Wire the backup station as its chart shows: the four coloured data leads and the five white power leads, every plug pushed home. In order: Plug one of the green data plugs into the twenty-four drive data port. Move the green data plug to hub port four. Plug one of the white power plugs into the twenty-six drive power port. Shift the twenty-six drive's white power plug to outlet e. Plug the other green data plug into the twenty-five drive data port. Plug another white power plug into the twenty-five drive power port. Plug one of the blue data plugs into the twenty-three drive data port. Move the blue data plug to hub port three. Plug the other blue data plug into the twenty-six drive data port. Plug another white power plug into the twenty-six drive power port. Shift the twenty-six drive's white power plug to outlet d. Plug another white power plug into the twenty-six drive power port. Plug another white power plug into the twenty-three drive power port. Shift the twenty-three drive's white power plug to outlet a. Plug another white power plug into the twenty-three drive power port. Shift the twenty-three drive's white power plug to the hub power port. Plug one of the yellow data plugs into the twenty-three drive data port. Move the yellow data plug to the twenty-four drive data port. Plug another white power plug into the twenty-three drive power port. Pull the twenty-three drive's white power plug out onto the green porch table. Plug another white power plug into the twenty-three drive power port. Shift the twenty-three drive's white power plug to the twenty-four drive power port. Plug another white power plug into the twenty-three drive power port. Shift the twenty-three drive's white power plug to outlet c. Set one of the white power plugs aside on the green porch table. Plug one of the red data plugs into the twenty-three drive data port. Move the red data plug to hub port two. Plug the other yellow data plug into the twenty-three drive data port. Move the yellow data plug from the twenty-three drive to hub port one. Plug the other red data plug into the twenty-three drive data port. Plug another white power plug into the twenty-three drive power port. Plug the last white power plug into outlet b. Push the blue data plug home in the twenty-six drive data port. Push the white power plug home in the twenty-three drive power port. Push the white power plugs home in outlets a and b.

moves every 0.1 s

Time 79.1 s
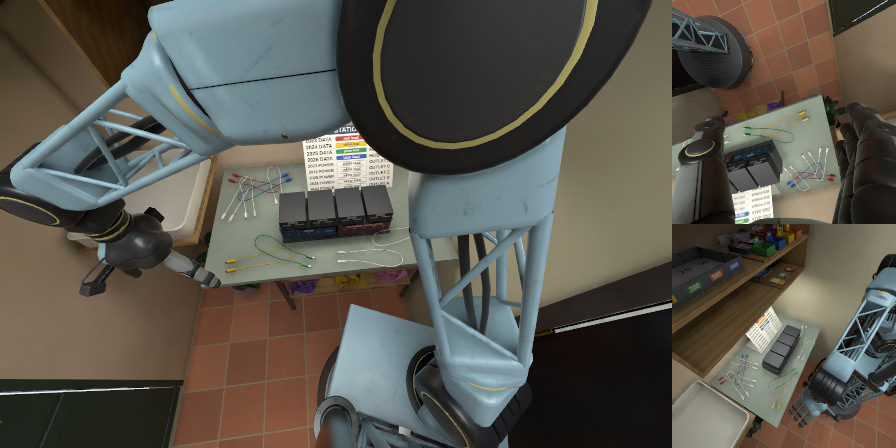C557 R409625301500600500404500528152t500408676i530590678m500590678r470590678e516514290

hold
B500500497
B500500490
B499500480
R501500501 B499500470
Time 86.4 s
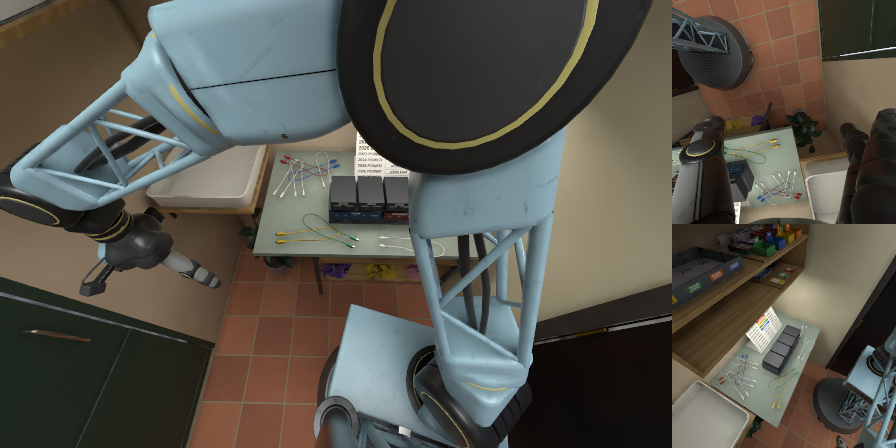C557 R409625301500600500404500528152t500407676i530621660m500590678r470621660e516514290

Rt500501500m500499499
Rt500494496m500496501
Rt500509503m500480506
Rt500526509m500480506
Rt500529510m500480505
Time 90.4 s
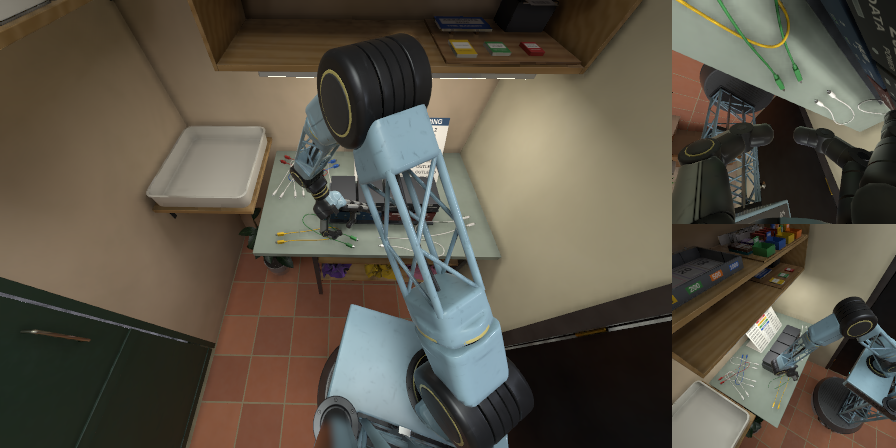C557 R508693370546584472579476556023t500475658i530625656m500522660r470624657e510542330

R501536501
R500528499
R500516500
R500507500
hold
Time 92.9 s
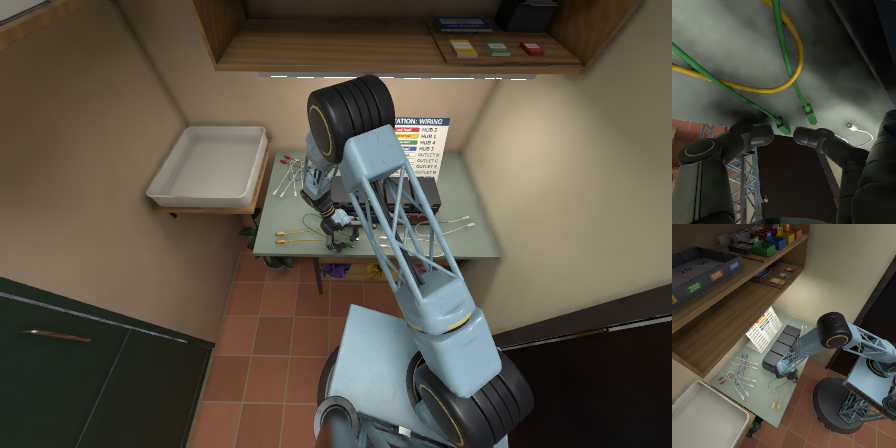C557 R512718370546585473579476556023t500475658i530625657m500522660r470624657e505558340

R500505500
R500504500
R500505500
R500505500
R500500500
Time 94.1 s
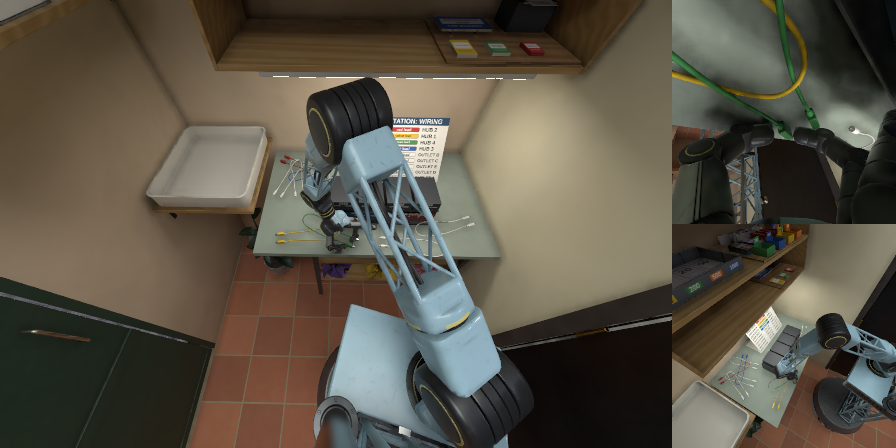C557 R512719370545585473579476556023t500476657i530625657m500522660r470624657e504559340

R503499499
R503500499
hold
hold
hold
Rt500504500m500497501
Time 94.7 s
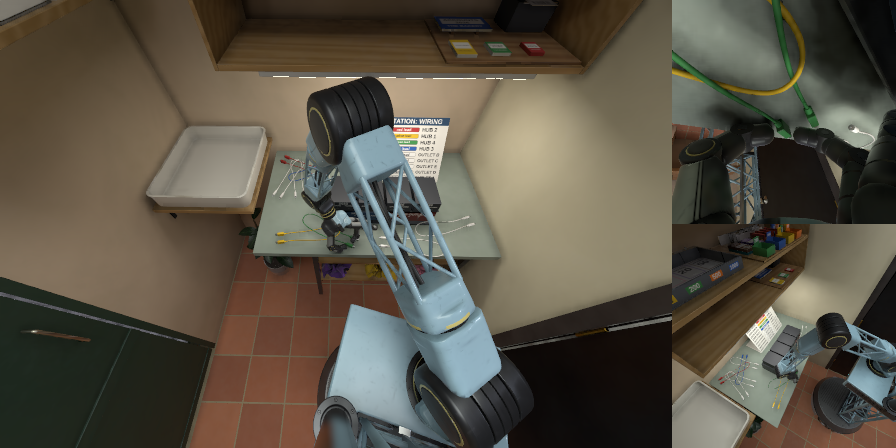C557 R513719370546585473579476556023t500476658i530625657m500522660r470624657e504559340

Rt500505500m500496501
Rm500495500
Rt500504500m500495500
Rt500504500m500495500
Rm500495500
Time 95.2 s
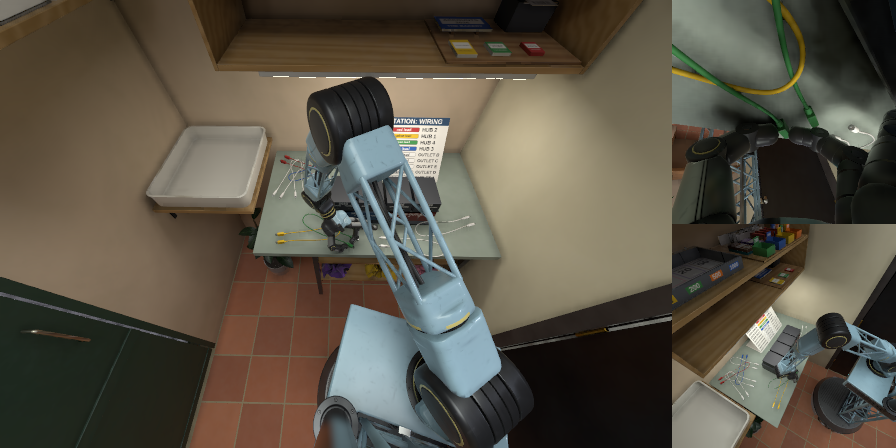C557 R513719370546585473579476556010t500482659i530625657m500515660r470624657e504559340

Rt500504499m500495500
Rt500502498m500495497r500500501
R501501500t500509494i500497503m500484490r500497503
Rt500515489i500493506m500475481r500493506
R500501500t500517488i500492507m500473480r500493506
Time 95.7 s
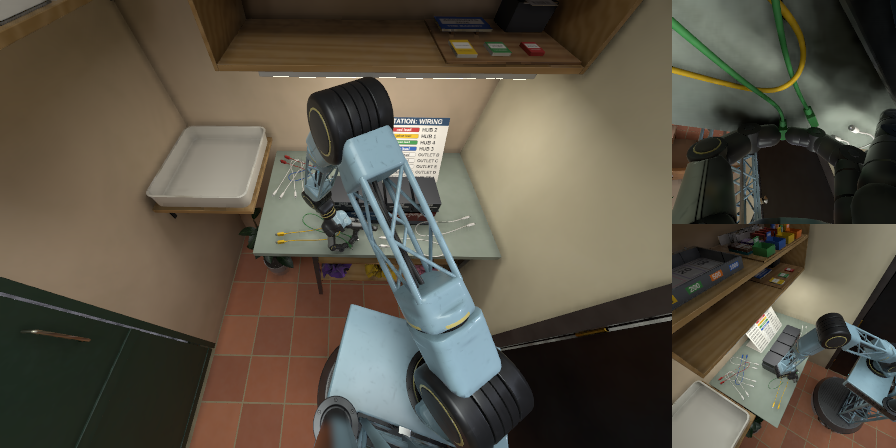C557 R513719370546585473579476556004t500484657i530621660m500511658r470620661e504559340

R500501500t500518489i500492506m500473481r500492506
Ri500492506m500473482r500492506
Ri500492506r500492506
Ri500492505r500492505
Ri500492505r500492505
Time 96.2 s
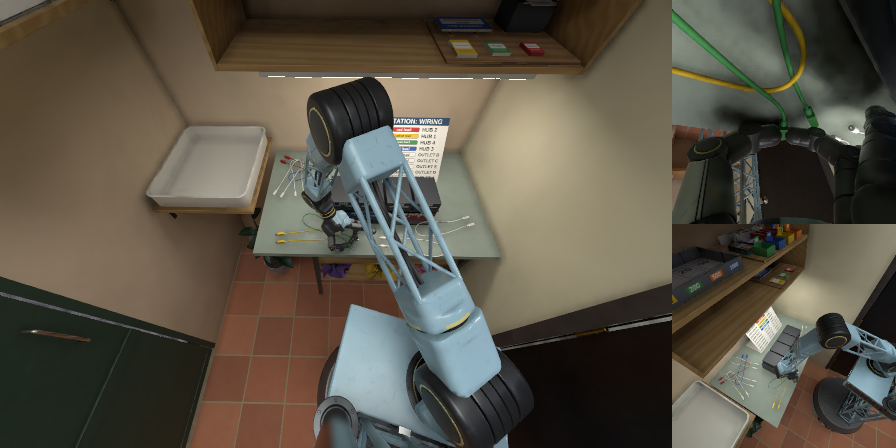C557 R513719370546585473579476556003t500485657i530608670m500512659r470609669e504559340

Ri500495503m500472481r500492505
Ri500494503r500492505
Ri500494503r500492504
R500499500
R500496500i500495502r500496502
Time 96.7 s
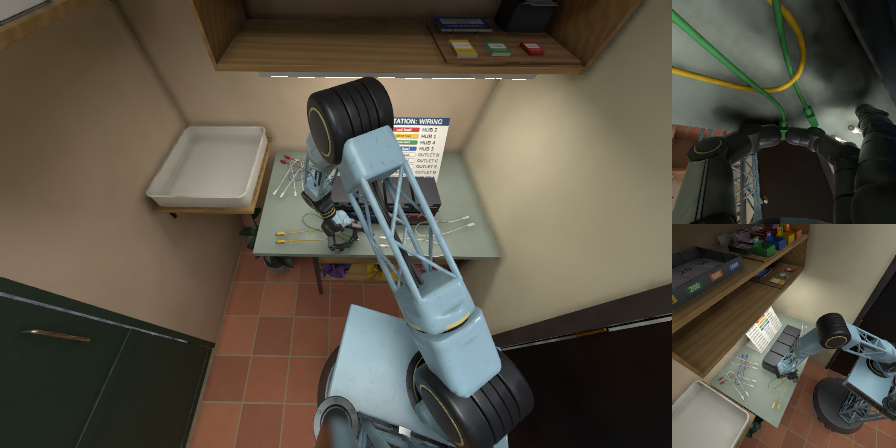C557 R513719370546585473579476556003t500485657i530600674m500511659r470598675e504559340

R501492499i500495502r500496501
R501487499
R500482500i500497501
R500478500
R500481500
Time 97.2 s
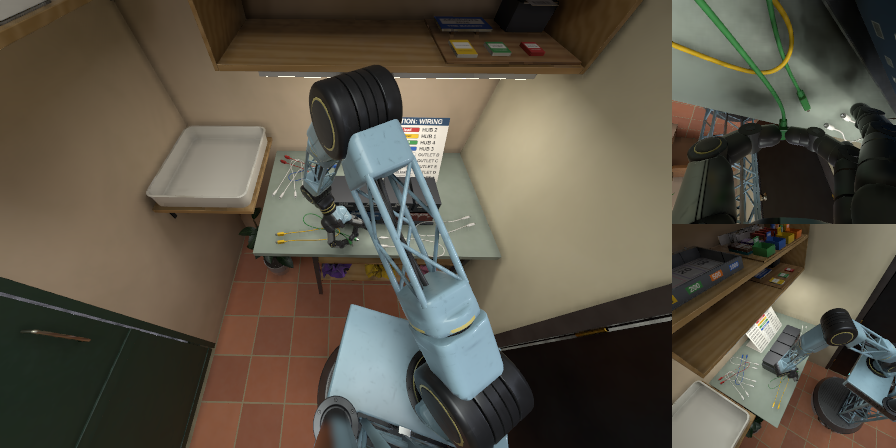C557 R513711369545585473579476556003t500485657i530595676m500511659r470594676e506553337

hold
hold
hold
hold
R500499500
Ri500514493r500512494
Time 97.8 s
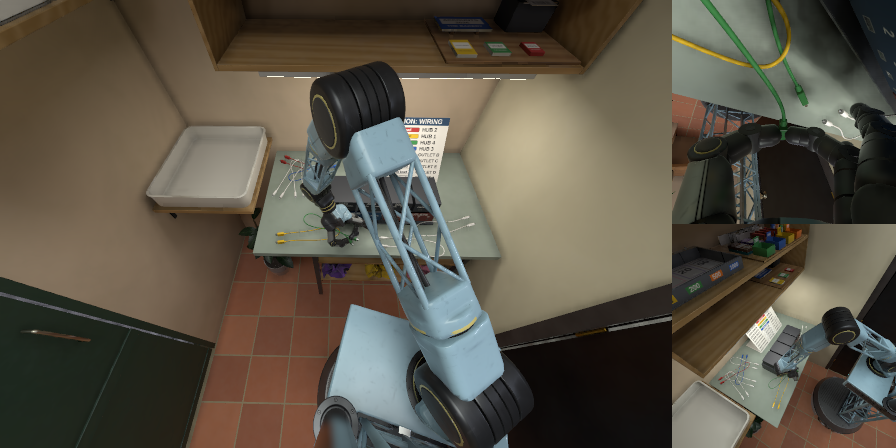C557 R513709370546585473579476556003t500485657i530595676m500511659r470594676e507552336

Ri500518490r500518490
Ri500518489r500518490
Ri500517488r500517489
Ri500514490r500513491
Rr500511492
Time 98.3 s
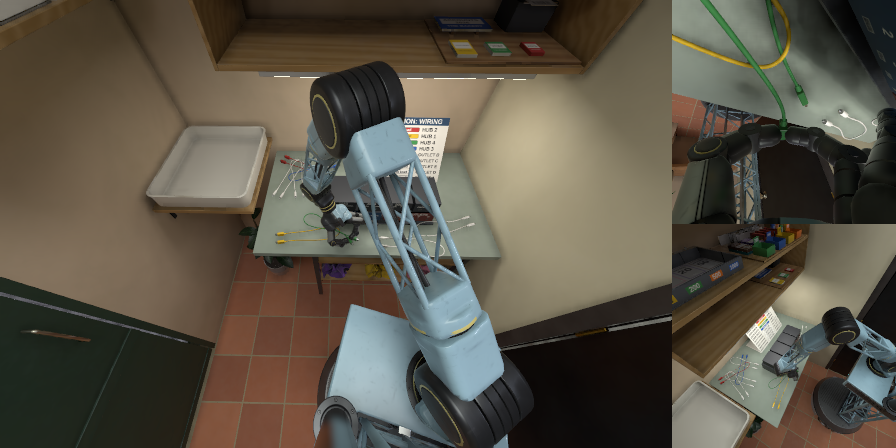C557 R513709370546585473579476556003t500485657i530622659m500511659r470620661e507552336

Ri500506495r500508493
hold
hold
hold
R498491502
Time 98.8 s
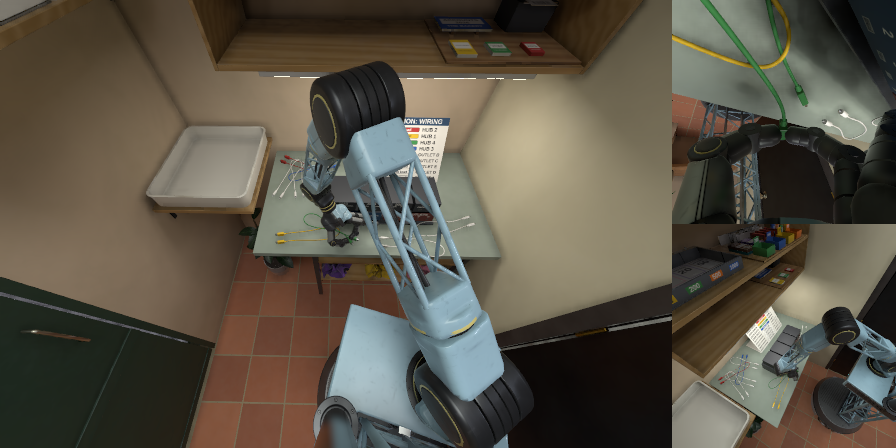C557 R513709370546585473579476556003t500485657i530624657m500511659r470621660e507552336

R495482505
R493477507500501500500
R493478506501504500500
R495483505505515502500
R498487503509527503500
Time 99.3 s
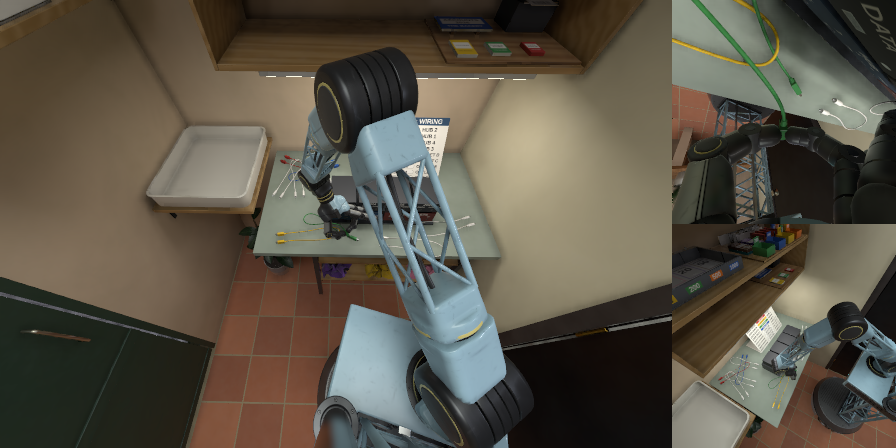C557 R510699372540587471586474543003t500485657i530624657m500511659r470621660e509546333

R500488504510532503500
R498488504508531504500
R496486504507530505500e522485496
R497483505506530505500e524484495
R497481506505530506500
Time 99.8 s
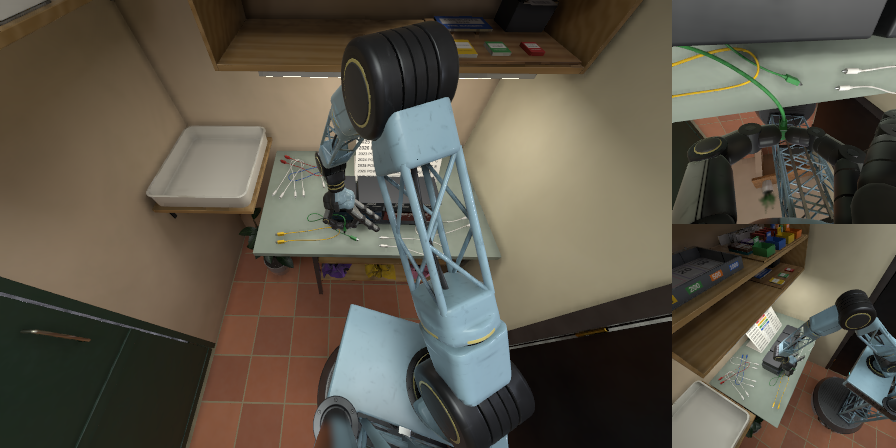C557 R507692375517593468597479488003t500485657i530624657m500511659r470621660e518538330

R495480506504530507500
R493478507502530509500
R493476507500530510500
R491474509499529511500
R489473509498529512500
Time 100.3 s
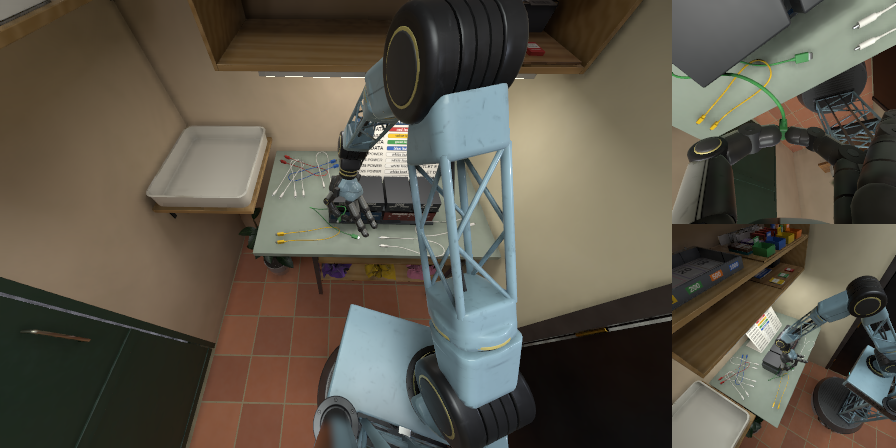C557 R503682378488594469582492444003t500485657i530624657m500511659r470621660e530530326

R488471510497528514500
R487469510495527516500
R486467511493526518500
R483465512492524519500
R482463513491523520500
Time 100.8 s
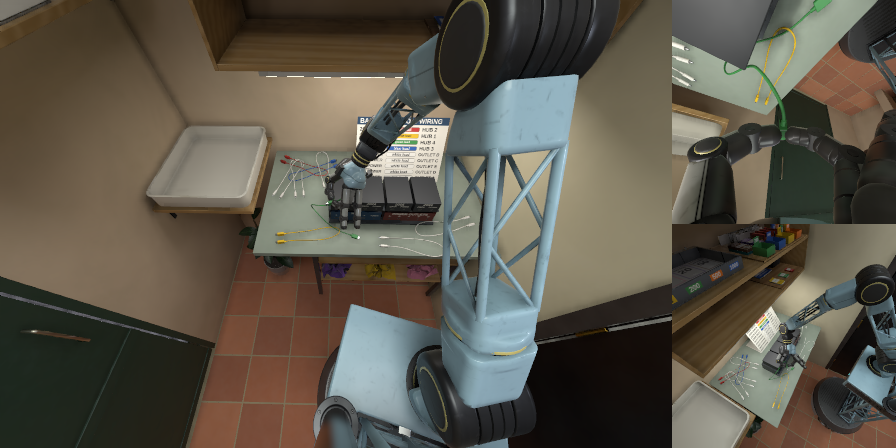C557 R494664384447581476544502410003t500485657i530624657m500511659r470621660e544525322

R481461514489521522500
R481460514488519523500
R481458515487517523500
R481457514487516523500
R482456514486514523500
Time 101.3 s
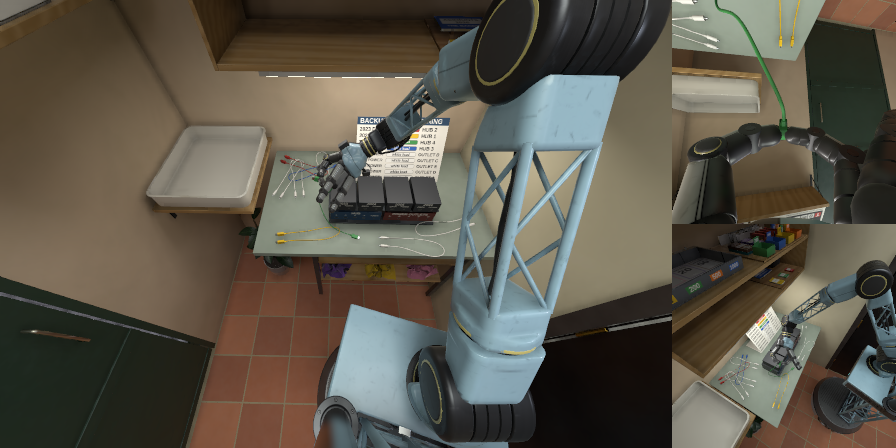C557 R483642392416551484513491401003t500485657i530624657m500511659r470621660e555524323

R483456513486512523500
R485455513486511522500
R487454512486510522500
R488453510485509521500
R490453510485508520500
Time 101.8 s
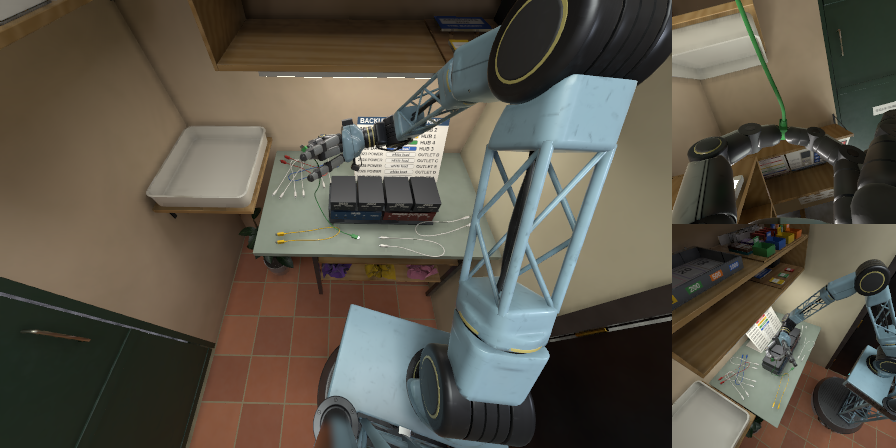C557 R476617398402516493502468405003t500485657i530624657m500511659r470621660e561526324

R492452508486508519500
R494451506486508518500
R495451505486508518500
R490451506486508517500e499490488
R484455508486509516500e495491488
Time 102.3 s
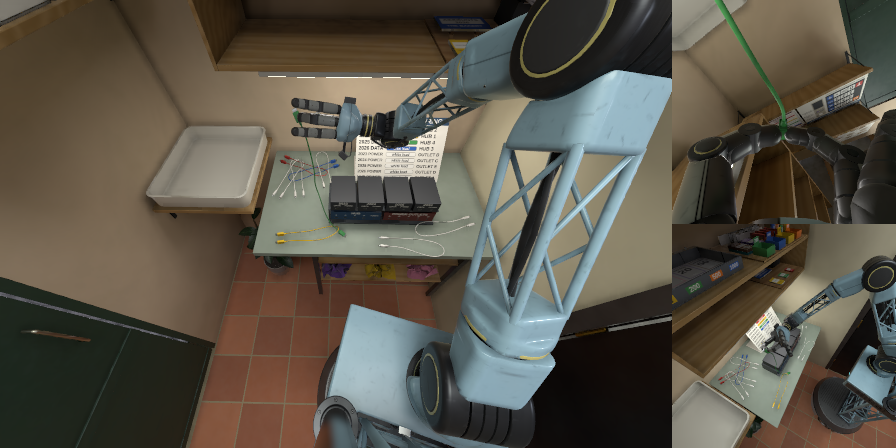C557 R472592403401487507502445416003t500485657i530624657m500511659r470621660e564522319

R472467513486509515500e492497497
R463480518486510515500e489505507
R459495521487510513500
R460504519489510511500
R467511515491510509500
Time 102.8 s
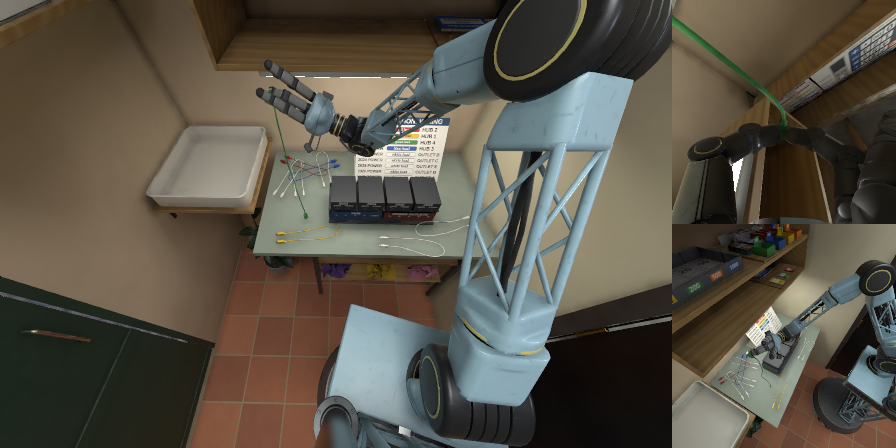C557 R454586412409469527503428430003t500485657i530624657m500511659r470621660e559524323

R474517512493509507500
R480519508495507505500
R485516505496505504500
R492509502
hold
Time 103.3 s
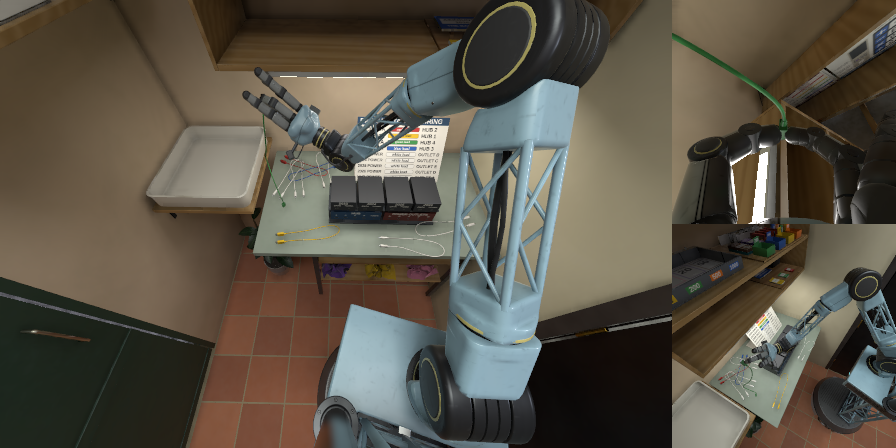C557 R447593416414465537503424435003t500485657i530624657m500511659r470621660e555531330

R500500499
hold
hold
hold
hold
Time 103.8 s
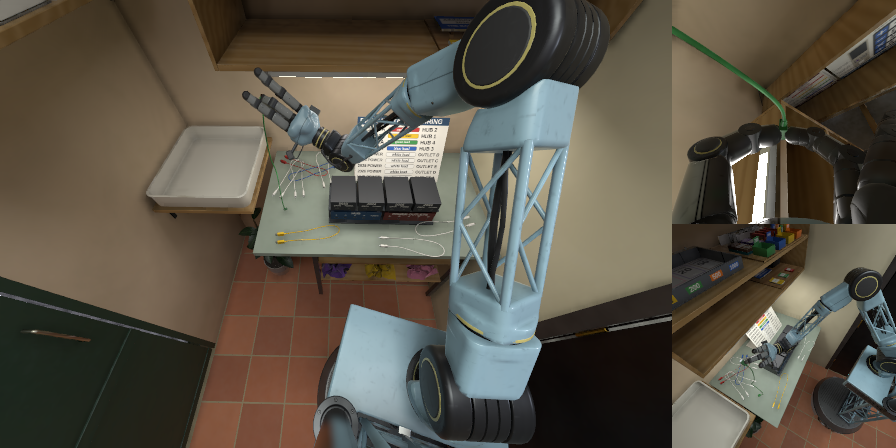C557 R447593416414466537502424435003t500485657i530624657m500511659r470621660e555531330

hold
hold
hold
hold
hold
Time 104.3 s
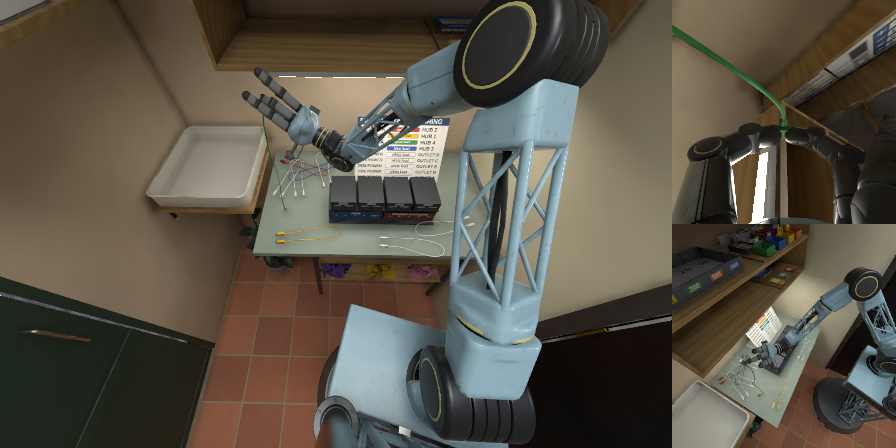C557 R447593416414466537502424435003t500485657i530624657m500511659r470621660e555531330

hold
hold
hold
hold
hold
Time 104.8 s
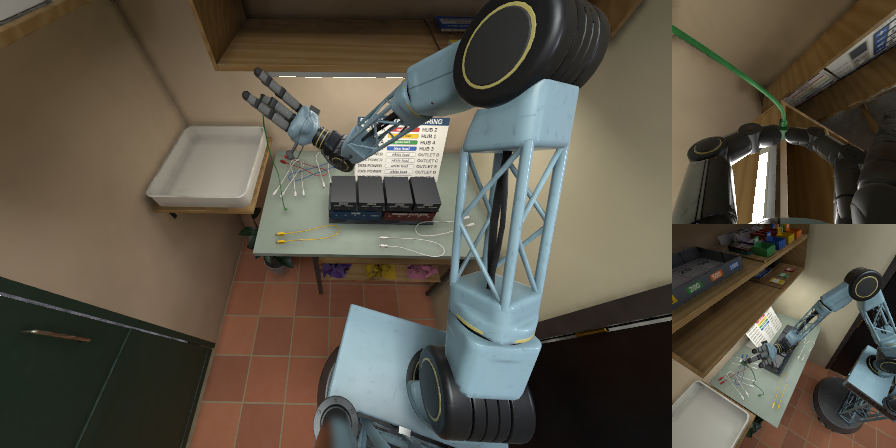C557 R447593416414466537502424435003t500485657i530624657m500511659r470621660e555531330

hold
hold
hold
hold
hold
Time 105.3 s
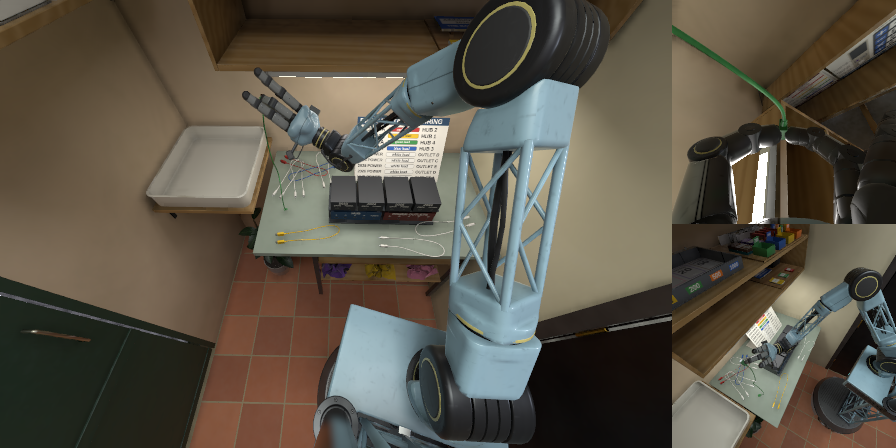C557 R447593416414466537502424435003t500485657i530624657m500511659r470621660e555531330

hold
R504508498497501498500e498496496
R508517496494503495500e498492491
R512525493489505490500
R515531492485508485500
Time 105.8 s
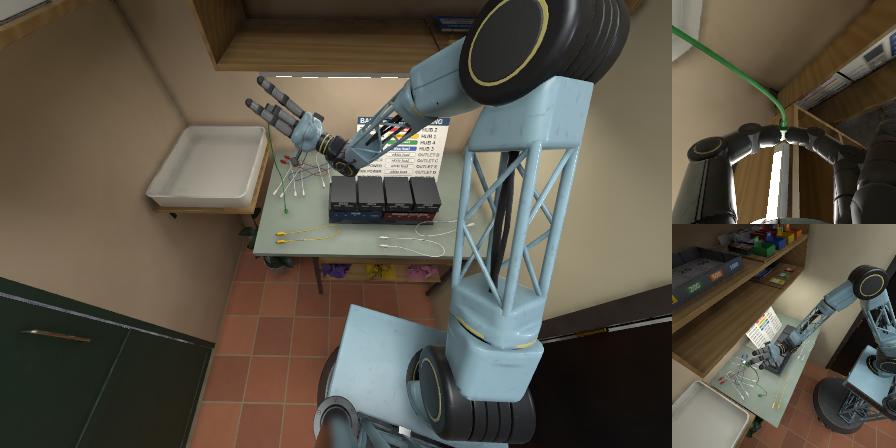C557 R450601414413478545492417444003t500485657i530624657m500511659r470621660e554528327

R521538490482510482500
R525545488480512480500
R530550488479513480500
R534551487481512481500e494481470
R538549485482512483500
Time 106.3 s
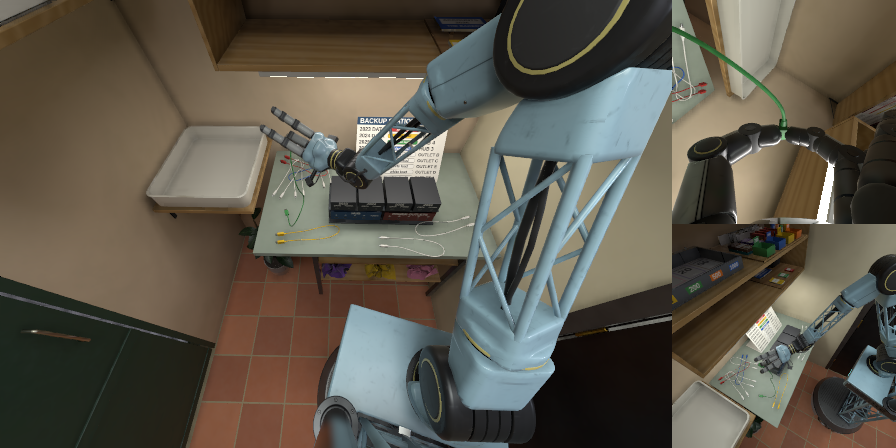C557 R465626409425523562456413478003t500485657i530624657m500511659r470621660e554517312

R542546485484511485500
R545543483486510488500
R548540482488509491500
R550538481489508494500
R552536479491507497500
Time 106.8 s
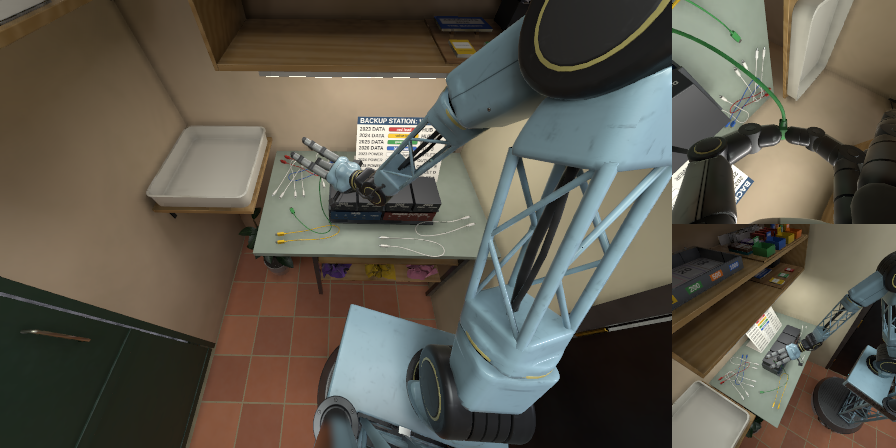C557 R490648400440547565442419506003t500485657i530624657m500511659r470621660e556514306

R553535477493505502500
R551535477495503507500e525514523
R544535478497501511500e527523535
R536534479499499514500e532532544
R530532480500497515500e539541547
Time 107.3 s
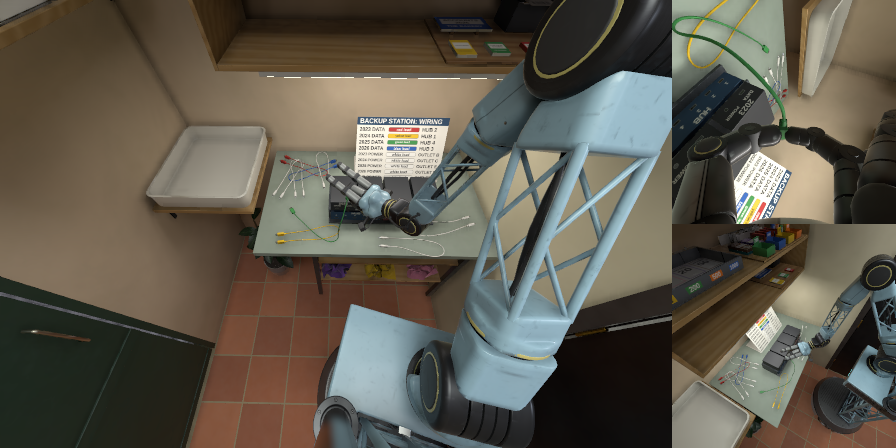C557 R512665388435542564455411512003t500485657i530624657m500511659r470621660e569522319

R524529483501496515500
R519526485502495515500
R515525486503495515500
R515526488503495515500
R515527490503495515500e540559533
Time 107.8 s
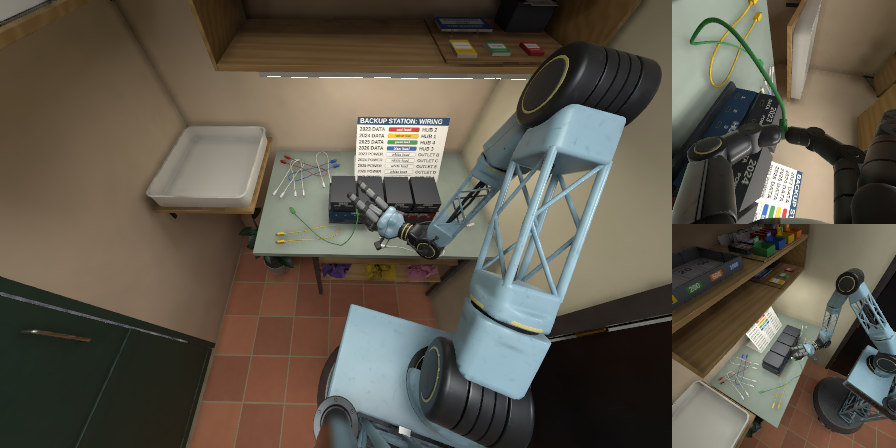C557 R521678381423521560478403506003t500485657i530624657m500511659r470621660e590547340

R514527491503494515500
R514528494503494514500
R513529501503494514500
R511531509503494514500e524562520
R506527515502496509500
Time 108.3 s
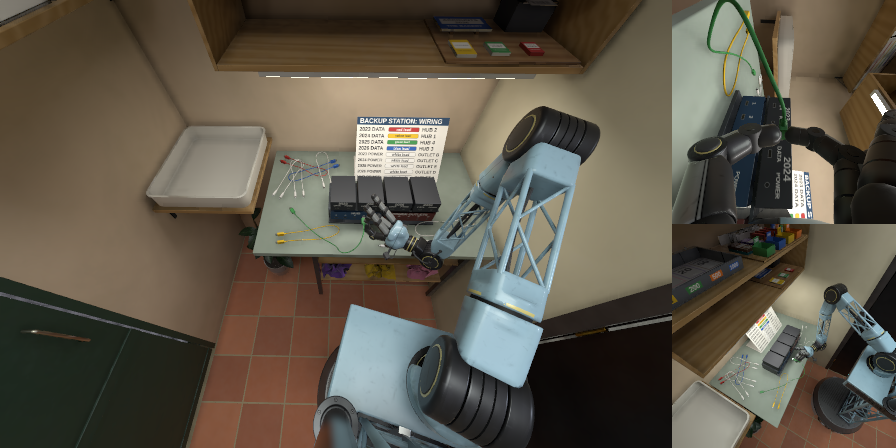C557 R527693381414498552502400500003t500485657i530624657m500511659r470621660e607578352

R503520518501498504500
R501509512
R500503505
hold
hold
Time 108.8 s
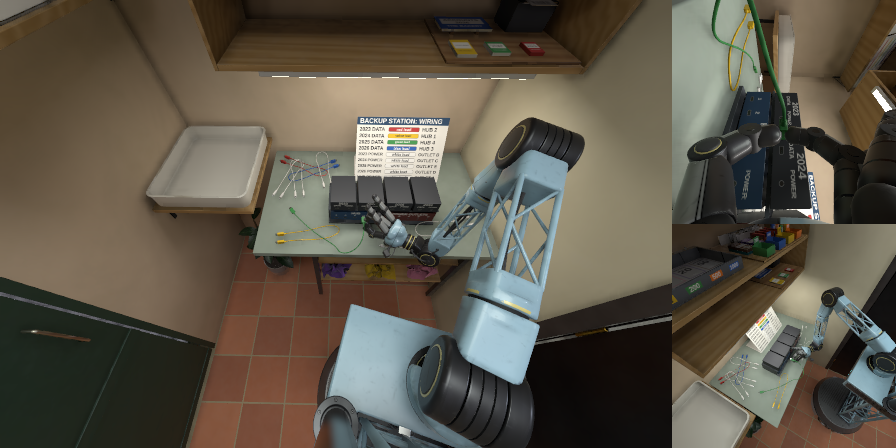C557 R528696385414497551504400500003t500485657i530624657m500511659r470621660e608585354

R500500500
hold
hold
hold
hold
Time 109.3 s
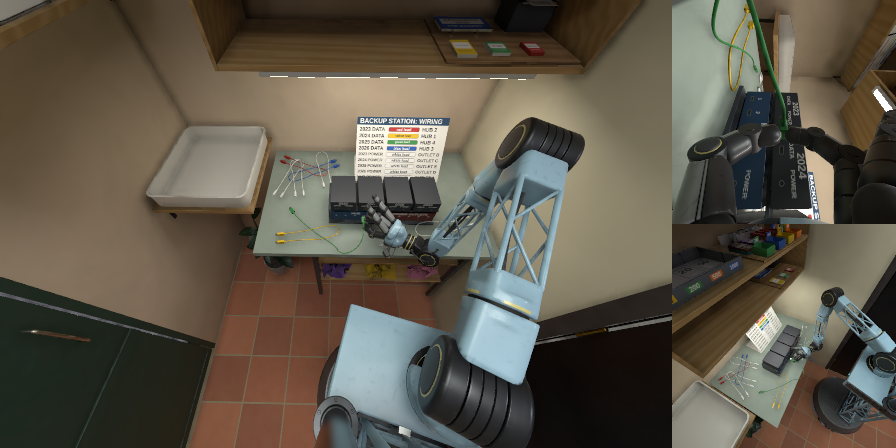C557 R528696385414497551504400500003t500485657i530624657m500511659r470621660e608585354

hold
hold
hold
hold
hold
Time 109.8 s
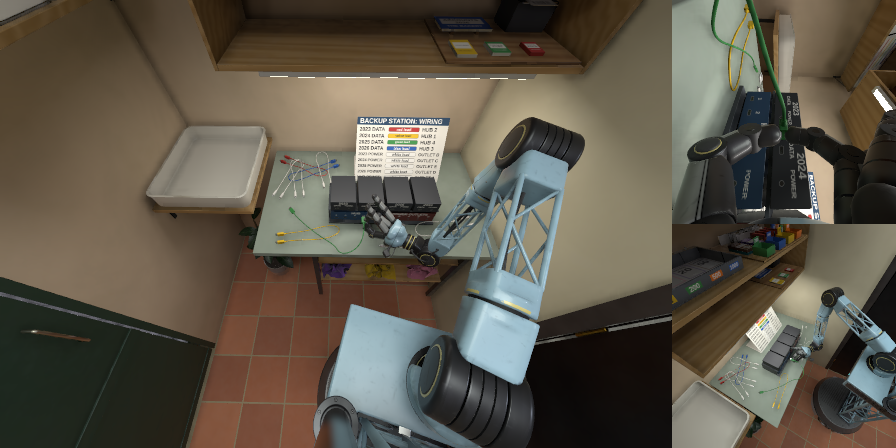C557 R528696385414497551504400500003t500485657i530624657m500511659r470621660e608585354

R504500514501501499500
R507500527501502498500
R506500523501502498500
hold
R501499500
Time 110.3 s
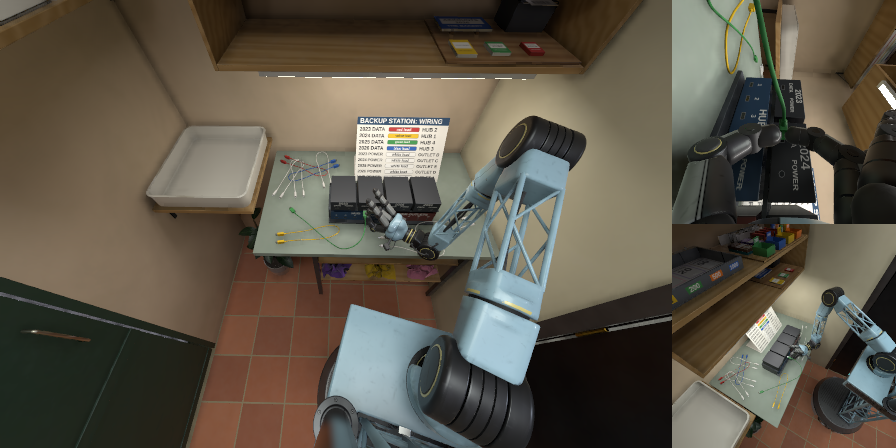C557 R530696393415498553502400499003t500485657i530624657m500511659r470621660e608584354

hold
hold
hold
R500500500500499500500
R500500500500498501500
R500500500500497501500
